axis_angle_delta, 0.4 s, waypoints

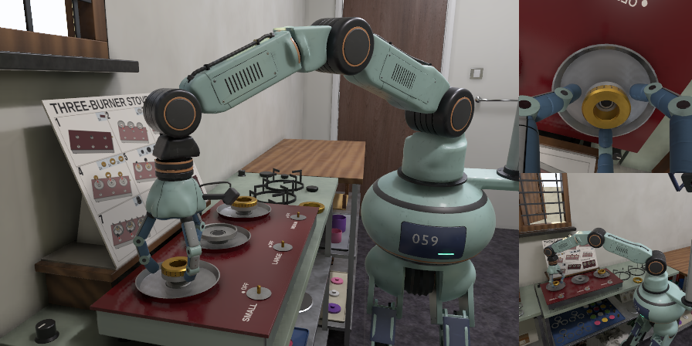R 482 -458 106, 1 0 -100, 98 -18 1, 64, tips 0 -40 147, 34 20 147, -35 20 146. Base. Camera 1058 -166 408, -94 -25 -23, -26 97 0

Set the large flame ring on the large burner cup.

position: -0.1 0.0 1.2; gripper: 6.7; thumb: 0.0 -0.3 0.0; index: 0.2 0.1 0.0; middle: -0.1 0.0 0.0
base: 0.0 0.0 0.0
